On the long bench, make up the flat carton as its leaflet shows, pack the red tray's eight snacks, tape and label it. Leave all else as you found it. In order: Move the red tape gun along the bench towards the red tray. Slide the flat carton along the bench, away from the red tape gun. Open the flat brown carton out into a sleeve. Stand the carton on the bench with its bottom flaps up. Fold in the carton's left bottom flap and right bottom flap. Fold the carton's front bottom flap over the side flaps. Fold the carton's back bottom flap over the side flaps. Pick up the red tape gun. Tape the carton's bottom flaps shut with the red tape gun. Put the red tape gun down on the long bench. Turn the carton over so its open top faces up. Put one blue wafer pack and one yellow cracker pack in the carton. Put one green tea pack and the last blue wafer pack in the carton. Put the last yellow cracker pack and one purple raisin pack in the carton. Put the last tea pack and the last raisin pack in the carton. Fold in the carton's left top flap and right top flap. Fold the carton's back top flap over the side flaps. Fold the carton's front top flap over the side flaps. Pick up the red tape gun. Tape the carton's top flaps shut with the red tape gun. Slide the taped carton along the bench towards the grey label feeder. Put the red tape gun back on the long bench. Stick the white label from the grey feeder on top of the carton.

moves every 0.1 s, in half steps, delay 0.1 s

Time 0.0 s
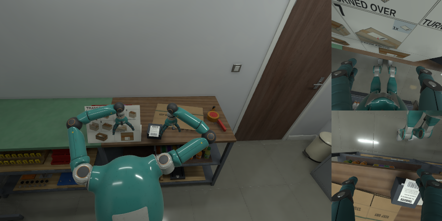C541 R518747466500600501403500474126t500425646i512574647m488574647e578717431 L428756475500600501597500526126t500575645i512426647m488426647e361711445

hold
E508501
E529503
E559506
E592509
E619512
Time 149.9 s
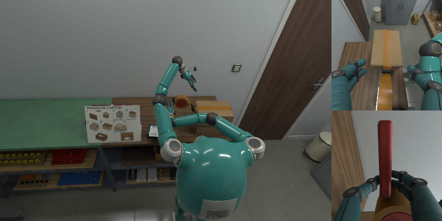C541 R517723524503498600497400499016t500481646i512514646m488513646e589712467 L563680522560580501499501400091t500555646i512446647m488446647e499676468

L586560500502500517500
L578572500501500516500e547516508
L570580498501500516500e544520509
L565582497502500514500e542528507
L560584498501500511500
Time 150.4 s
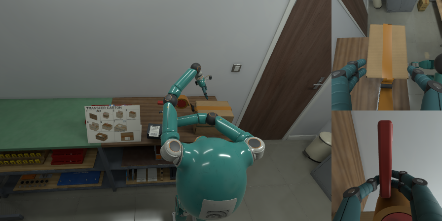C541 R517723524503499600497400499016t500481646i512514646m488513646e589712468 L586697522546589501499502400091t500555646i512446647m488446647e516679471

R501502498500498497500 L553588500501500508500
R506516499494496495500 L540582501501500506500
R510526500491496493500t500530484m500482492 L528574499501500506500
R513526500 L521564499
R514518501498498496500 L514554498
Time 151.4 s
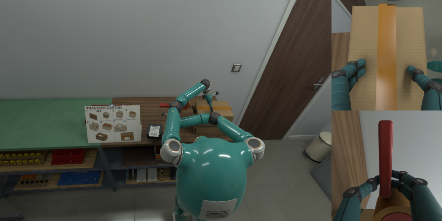C541 R521729523499503600494400503016t500481646i512515646m488513646e595714471 L601727522538592504499504400092t500555645i512446647m488445646e524693473

hold
R505496504
R505500504 Lm500503502
R505506504 Lt500501501
R505514504
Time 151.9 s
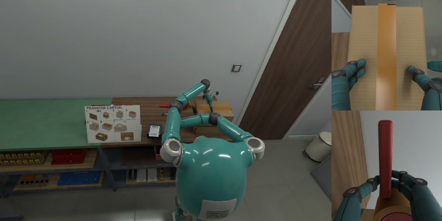C541 R521730523499503600494400503016t500481646i512515646m488513646e595715471 L601727522538592503499504400092t500555645i512446647m488445645e525693473

R506520502i500475487m500483493e497504498
R506524502e497506498 Lm500503503
R505526504500502497500e498512496
R506526505e498514496
R506520505e500510497 Lm500504502
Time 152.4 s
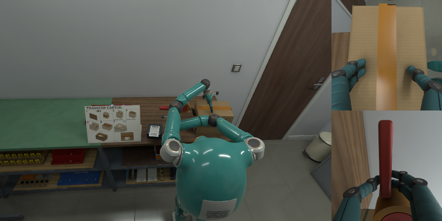C541 R521737523500504600494400503016t500481646i512515646m488513646e595718470 L601727522538592504499504400092t500555646i512446647m488445647e525693473

Re500504500
hold
R506498502 Lm500504501
hold
L503524500
L501504498
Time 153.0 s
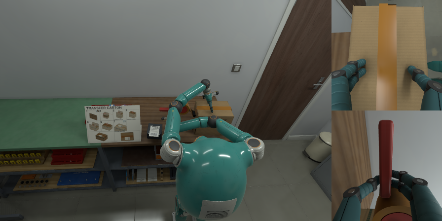C541 R521740523500504600494400503016t500481646i512515646m488513646e594720469 L601727522538593504499505400092t500556646i512446647m488446647e524693473

R506496505 L497478500e502480497
L490442500e503460492
R500490500502500501500 L481412498498500496500t500499500m500500499e501450488
R494474498500500513500 L471406498499500494500m500498499
R491458498500500526500 L460408499498500493500m500497499
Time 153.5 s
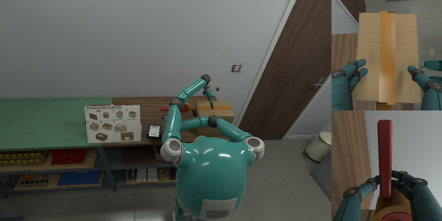C541 R522739524500503600495400503016t500481646i512514646m488514646e595719470 L599716522538592503499503400091t500556646i512446647m488449648e525686472

R502448501500500533500 L450410502497500490500
R512448501500500533500e517482513 L442416503499500489500
R517448501500500533500e523484516 L436420501500500487500
R523448500500500533500e526490515 L430422502499500484500
R528452499501502531500e530494513 L423430501498500483500
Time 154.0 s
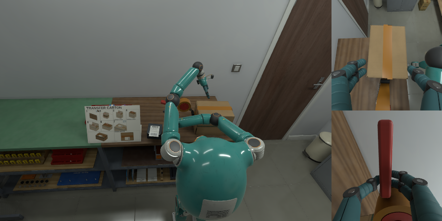C541 R523725524499503600526403503016t500481646i512514646m488514646e598716472 L585691522547588502499503400092t500555646i512446647m488446647e516675469

R533454500503502532500e532496514 L416440501498500483500
R534458501500500533500e535498514 L407458499499500482500
R537460501500500533500e537502514 L400474498497502480500
R540460501501500531500e537502511 L396486498499502479500
R543468500501502531500e538506509 L394500496499500479500
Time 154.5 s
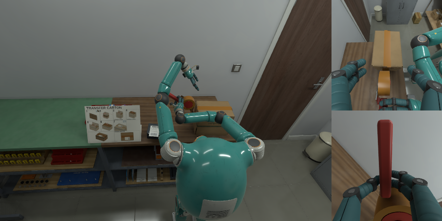C541 R533712523498502600556417503016t500481646i512514646m488514646e608715476 L560675522562579501499502400092t500555646i512446647m488446647e498674467

R547468501501502534500e540510511 L392506495497500480500
R548470500501500534500e541512509 L394508496497500480500
R551476499500500533500e544516506 L394508496499500479500
R554476499500502533500e543516503 L395504495499502479500
R554482499500502533500e544520501 L400508496497502480500
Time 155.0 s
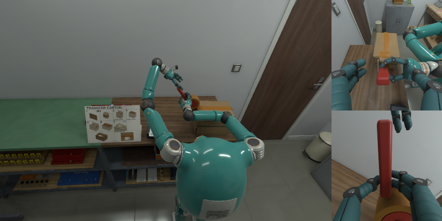C541 R546704523497501600580440503016t500481646i512514646m488514646e620719478 L531675521576565501500502400092t500555646i512446647m488446647e477683461

R550482501501502531500e540520501 L407508496497500480500
R530468500501500521500e520500503 L417506496498500483500
R507448501501500511500e496478505 L428506498500500487500
R487424500501500508500e475460506 L441504498500500490500
R482412501501500508500e466450504 L454502497499500492500
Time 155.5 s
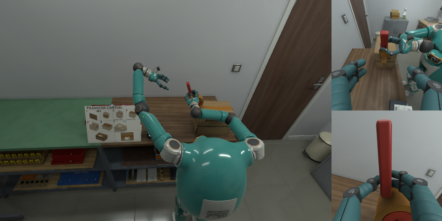C541 R556695523497500600593462502016t500482646i512514646m488514646e627720479 L507677520586550500499501400092t500555646i512446647m488446647e469686457

R501404498500500513500e480448503 L476504499
R524404498499500514500e498452503
R523440500t500531483m500483493e505470504 L503500500
R509482502e503492502
hold
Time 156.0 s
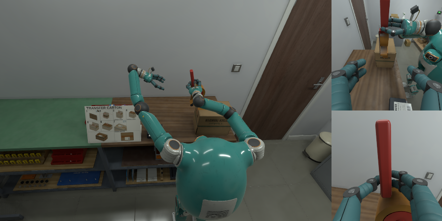C541 R557672523497500600596473502016t500482645i512514646m488515647e623708480 L501677519588547499499500400092t500555646i512446647m488446647e469685457

hold
R500498497502500501500
hold
R509490502494498501500 L506510495
R524474506484494501500 L517528485500500503500
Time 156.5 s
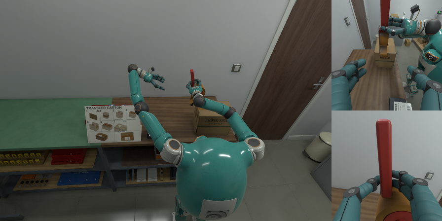C541 R557672523497499600596473502016t500482645i512515646m488515647e623708480 L501677519588547499499500400092t500555646i512446647m488446647e469685457

R545460507479490501500e532478504 L526546472499498504500
R567456509478488503500e548478504 L535558461499498507500
R587462512478488503500e560486504 L544570453498498509500
R599474516482490501500e570498501 L550576452500498510500e449552448
R603486517487494500500e575510498 L551580451500498510500
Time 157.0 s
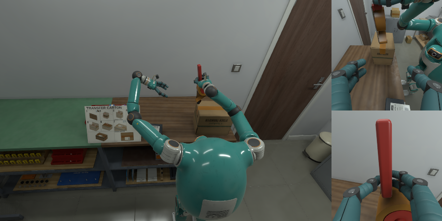C541 R571663526488518598596478516016t500482645i512515646m488515647e632704481 L508690511585552501501500400092t500555646i512446647m488446647e456700448

R603492517492496501500t500530484m500481492e575516492 L549578450500496510500
R605498518492496501500e575520488 L548578451498496509500
R605498518493498499500e575518485 L545574454499498507500
R605498518493498499500e572514482 L542566459499498507500
R605498518492496501500e567514479 L535556464499498507500
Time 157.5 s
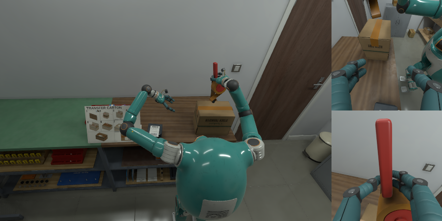C541 R600662531483527595596481522016t500482645i512515646m488515647e653708478 L522712498580560504504500400092t500555646i512446647m488446647e447710436

R603496517492496501500e563512478 L528546471499500507500
R605496515493498499500 L521538476501500506500
R605500518493498499500 L515526484
R603496517494498501500
R603496517493498499500
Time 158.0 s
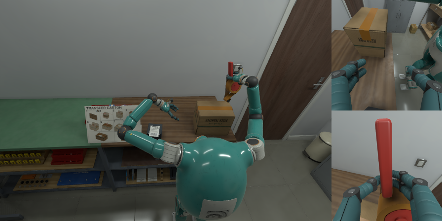C541 R630662536479534592595484527016t500482645i512515646m488515647e670711472 L529724491577564505506501400092t500555646i512446647m488446647e444713431

R603498517493496499500
R605498518492496501500
R603498517492498501500
R603498517493498499500
R603504517491496498500 L498500499
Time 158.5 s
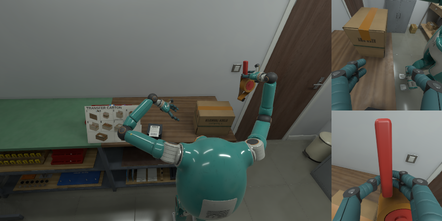C541 R659662541476540588594488532016t500482645i512515646m488515647e681710466 L529724491577564505506500400092t500555646i512446647m488446647e444713431

R597514515489494501500
R587526515486494502500
R573538513484494501500
R555544510483492502500
R538542507484494501500i500475488m500479491
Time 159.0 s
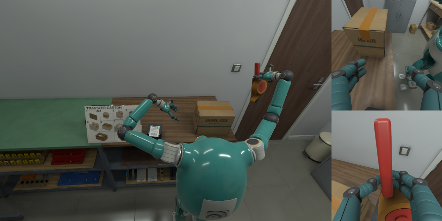C541 R684669545470550581592493539016t500483645i512515646m488515647e687703461 L529724491577564505506500400092t500555646i512446647m488446647e444713431

R525536504487494500500
R516524502490496500500
R507510501
hold
hold
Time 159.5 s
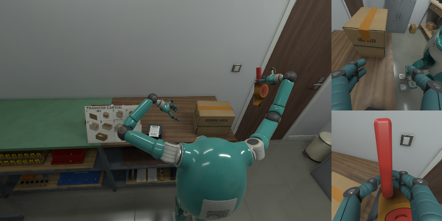C541 R691677546465557574590499544016t500483645i512515646m488515647e688701460 L529724491577564505506500400092t500555646i512446647m488446647e444713431

hold
hold
hold
R498498496
hold
hold
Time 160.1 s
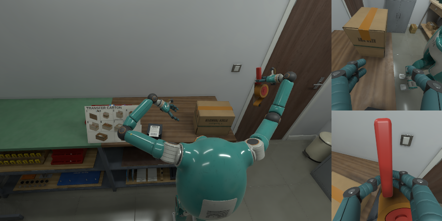C541 R690677546465557574590499543016t500483645i512515646m488515647e688701460 L529724491577564505506500400092t500555646i512446647m488446647e444713431

R498496499
hold
B500500501
B501502508
B504505520
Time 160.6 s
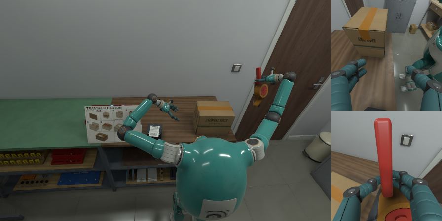C541 R690677546465557574590499544016t500483645i512515646m488515647e688701460 L529724491577564505506500400092t500555646i512446647m488446647e444713431

B507509534
B509513547
Rt500529484m500478490 B511516557
B512518565
B513519569
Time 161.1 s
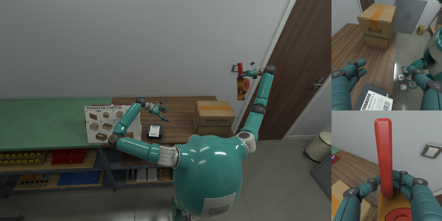C541 R655677567453557567581499558016t500483645i512515646m488515647e670701479 L506724486575564518523500403092t500555646i512446647m488446647e433713415

B513519572
B513519571
B512517566
B511516559
B509513549
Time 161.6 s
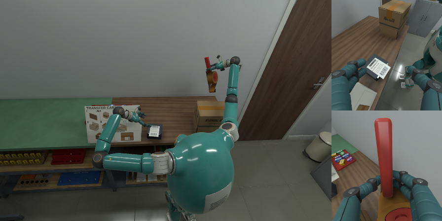C541 R593677588437558552563499577016t500483645i512515646m488515647e632701507 L471724470568564537547500412092t500555646i512446647m488446647e420713382

B507510537
B504506524
B502502511
hold
hold
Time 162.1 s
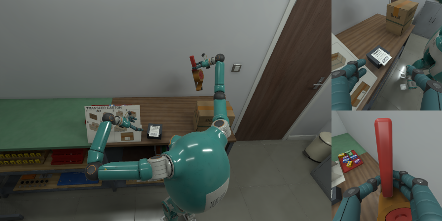C541 R569677591432557546555499584016t500483645i512515646m488515647e611701516 L459724461563564544556500417092t500555646i512446647m488446647e418714366

hold
hold
hold
Re516496496
Re533490491
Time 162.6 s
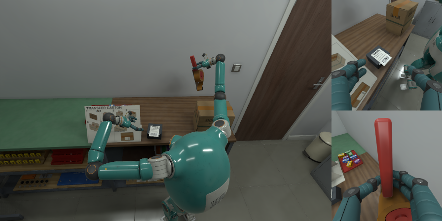C541 R570677591432557546555499583016t500483645i512515646m488515647e612701516 L460724461564564543556500417092t500555646i512446647m488446647e418714366

Re541486488
R501494497t500528485i500476489m500477489e540480487
Re535480486
Re535478484
R499498498e532476483
